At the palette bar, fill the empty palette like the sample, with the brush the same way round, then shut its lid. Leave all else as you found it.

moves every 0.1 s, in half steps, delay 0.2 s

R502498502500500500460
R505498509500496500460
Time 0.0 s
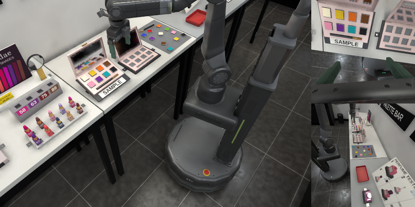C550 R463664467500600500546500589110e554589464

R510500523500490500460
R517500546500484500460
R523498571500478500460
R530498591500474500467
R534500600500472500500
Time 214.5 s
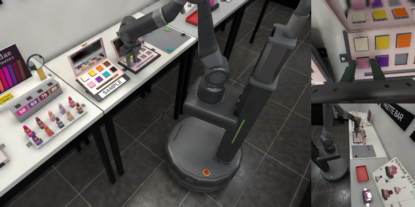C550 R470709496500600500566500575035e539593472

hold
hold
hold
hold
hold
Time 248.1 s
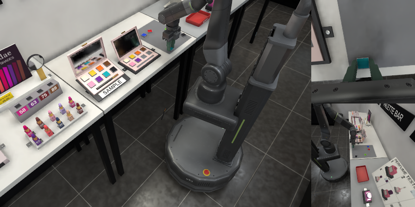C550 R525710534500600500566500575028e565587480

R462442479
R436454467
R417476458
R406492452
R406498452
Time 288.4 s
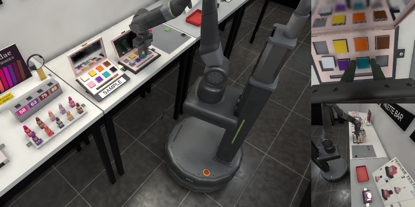C550 R486709514500600500566500575035e547591478

hold
hold
hold
hold
hold
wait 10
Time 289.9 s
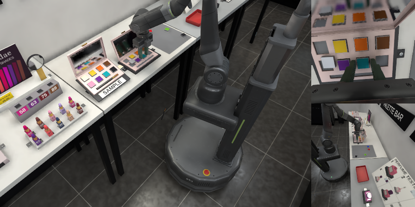C550 R486709514500600500566500575035e547591478

hold
hold
hold
hold
hold
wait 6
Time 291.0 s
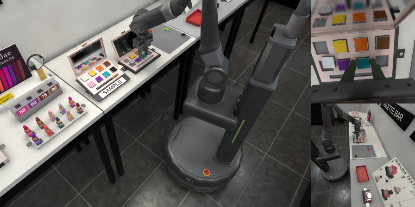C550 R486709514500600500566500575035e547591478

hold
hold
hold
hold
hold
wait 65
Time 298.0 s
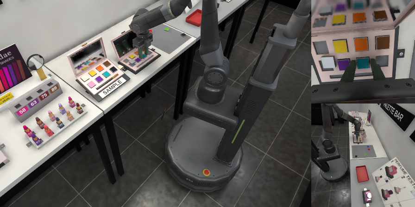C550 R486709514500600500566500575035e547591478

hold
hold
hold
hold
hold
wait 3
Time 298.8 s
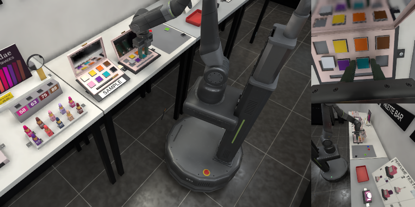C550 R486709514500600500566500575035e547591478

hold
hold
hold
hold
hold
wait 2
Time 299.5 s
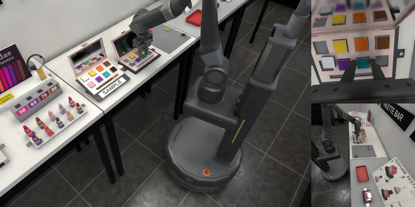C550 R486709514500600500566500575035e547591478

hold
hold
hold
hold
hold
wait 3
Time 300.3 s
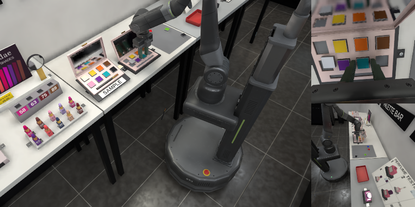C550 R486709514500600500566500575035e547591478

hold
hold
hold
hold
hold
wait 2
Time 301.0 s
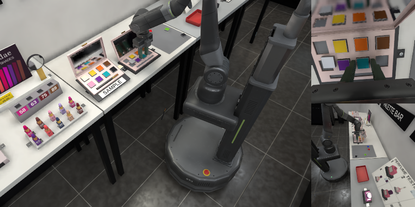C550 R486709514500600500566500575035e547591478

hold
hold
hold
hold
hold
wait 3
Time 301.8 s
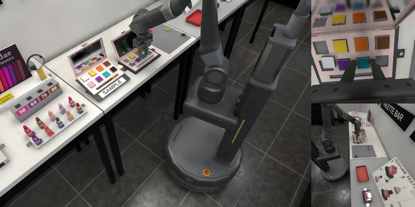C550 R486709514500600500566500575035e547591478

hold
hold
hold
hold
hold
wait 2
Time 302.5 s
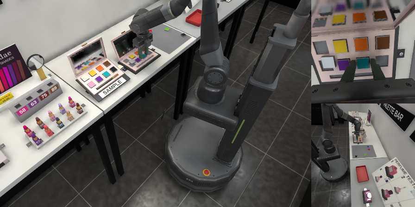C550 R486709514500600500566500575035e547591478

hold
hold
hold
hold
hold
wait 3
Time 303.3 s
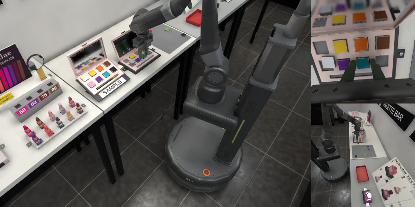C550 R486709514500600500566500575035e547591478

hold
hold
hold
hold
hold
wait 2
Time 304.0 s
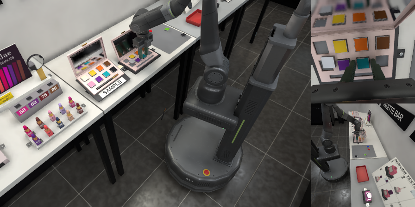C550 R486709514500600500566500575035e547591478

hold
hold
hold
hold
hold
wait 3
